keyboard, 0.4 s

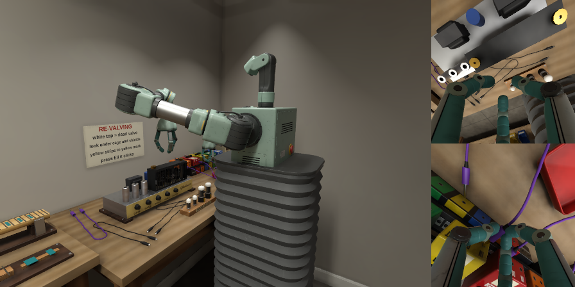R -48 396 1556, -4 100 1, -34 0 -94, 7, tips 0 -15 145, 7 8 143, -3 8 142. L -225 217 1061, 0 100 0, 52 0 86, 31, tips 0 24 147, 20 -12 146, -20 -12 146. Base. Camera 482, 0 17 98, 100 -1 0

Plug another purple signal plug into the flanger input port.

R> a14 w10 z12 thumb 0 2 -1 index -2 -1 -2 middle 2 -1 -2
